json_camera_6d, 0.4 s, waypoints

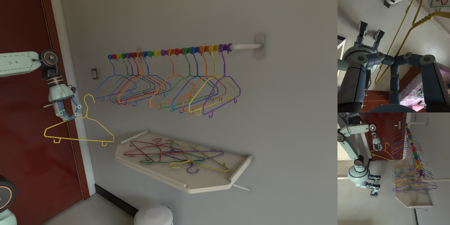R -412 30 866, 28 94 21, 73 -7 -68, 1, tips 0 -8 133, 7 6 133, -6 6 133. Base. Camera 490, -7 -96 -27
{"arm": {"position": [-0.412, 0.030, 0.866], "rotation": [0.619, -0.344, 0.706, 0.734, -0.067, -0.676], "gripper": 0.001, "thumb": [0.000, -0.008, 0.133], "index": [0.007, 0.006, 0.133], "middle": [-0.006, 0.006, 0.133]}, "base": [0.000, 0.000, 0.000]}

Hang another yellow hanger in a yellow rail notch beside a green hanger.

{"arm": {"position": [-0.409, 0.025, 0.870], "rotation": [0.606, -0.402, 0.686, 0.739, -0.036, -0.673], "gripper": 0.000, "thumb": [0.000, 0.004, 0.123], "index": [-0.008, -0.005, 0.119], "middle": [0.008, -0.005, 0.118]}, "base": [0.000, 0.000, 0.000]}
